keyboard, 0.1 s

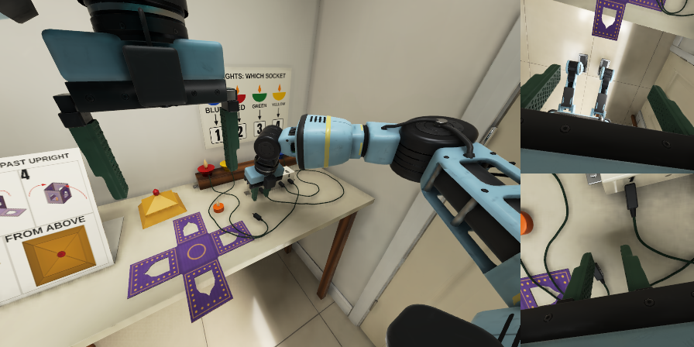R 0 357 470, -12 97 22, 87 0 49, 34. L -91 98 175, 0 100 0, 88 0 48, 110. Base. Camera 1202, 0 50 86, 100 0 0

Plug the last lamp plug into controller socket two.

R> a1 f5 s14
